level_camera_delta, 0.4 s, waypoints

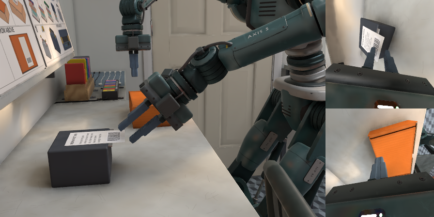R -96 167 1080, 2 99 -13, 99 0 12, 0. L -73 217 642, -78 62 -8, 61 79 7, 24. Base. Camera 302, -1 26 97, 100 3 0

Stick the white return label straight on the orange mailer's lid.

R500500500 L490502499500500500500 B500500500
